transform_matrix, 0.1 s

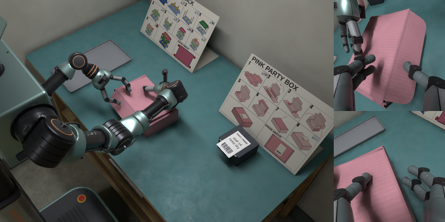R 620 47 84, 13 77 -63, 91 -35 -23, 65, tips 0 -45 146, 12 42 146, -12 31 146. L 471 80 109, 42 -60 -67, -90 -18 -40, 53, tips 0 35 146, 12 -34 147, -12 -35 147. Base. Camera -4 -785 1231, 40 47 -79, 77 -64 0
right matrix: 0.398 0.908 0.134 0.620 0.538 -0.349 0.767 0.047 0.743 -0.233 -0.627 0.084; gripper: 0.065; thumb: 0.000 -0.045 0.146; index: 0.012 0.042 0.146; middle: -0.012 0.031 0.146
left matrix: -0.121 -0.897 0.425 0.471 -0.775 -0.182 -0.605 0.080 0.620 -0.403 -0.673 0.109; gripper: 0.053; thumb: 0.000 0.035 0.146; index: 0.012 -0.034 0.147; middle: -0.012 -0.035 0.147
base: 0.000 0.000 0.000

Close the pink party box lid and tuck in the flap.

right matrix: 0.394 0.909 0.140 0.620 0.543 -0.352 0.762 0.046 0.742 -0.224 -0.632 0.081; thumb: 0.000 -0.040 0.146; index: 0.012 0.043 0.146; middle: -0.012 0.042 0.146
left matrix: -0.110 -0.899 0.425 0.471 -0.789 -0.181 -0.587 0.081 0.604 -0.400 -0.689 0.093
